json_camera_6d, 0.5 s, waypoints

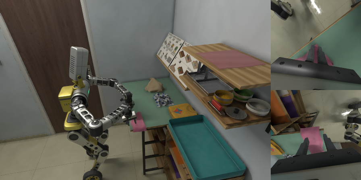R -29 282 1314, 22 70 68, -95 30 0, 49. L -57 227 1568, 5 85 52, 67 -42 61, 12. Base. Camera 1826, -5 -85 -53
{"right": {"position": [-0.029, 0.282, 1.314], "rotation": [0.207, 0.647, -0.734, -0.954, 0.300, -0.005], "gripper": 0.049}, "left": {"position": [-0.057, 0.227, 1.568], "rotation": [-0.741, -0.319, 0.590, 0.669, -0.419, 0.614], "gripper": 0.012}, "base": [0.000, 0.000, 0.000]}

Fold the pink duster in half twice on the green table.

{"right": {"position": [-0.029, 0.281, 1.314], "rotation": [0.207, 0.647, -0.734, -0.954, 0.300, -0.004], "gripper": 0.049}, "left": {"position": [-0.056, 0.190, 1.560], "rotation": [-0.635, -0.328, 0.699, 0.770, -0.339, 0.540], "gripper": 0.030}, "base": [0.000, 0.000, 0.000]}
